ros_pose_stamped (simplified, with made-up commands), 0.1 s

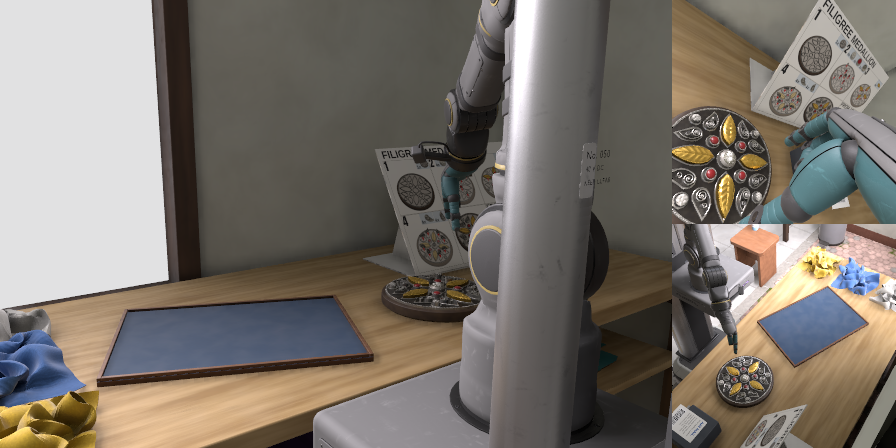R 411 -249 175, -1 -5 -100, 79 -61 3, 54, tips 12 -6 104, 13 84 105, 5 37 62. Base. Camera -282 471 373, 80 -56 -21, -57 -82 0
pose: {position: {x: 0.4106, y: -0.2491, z: 0.1749}, orientation: {x: 0.898, y: 0.439, z: -0.014, w: 0.021}}
gripper: {position: 0.0538}
thumb: {thumb_x: 0.0123, thumb_y: -0.0058, thumb_z: 0.1043}
index: {index_x: 0.0126, index_y: 0.0845, index_z: 0.1053}
middle: {middle_x: 0.0049, middle_y: 0.0367, middle_z: 0.0620}
base: {forward: 0.0000, left: 0.0000, turn_left: 0.000}

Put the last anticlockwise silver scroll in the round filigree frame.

finished: true
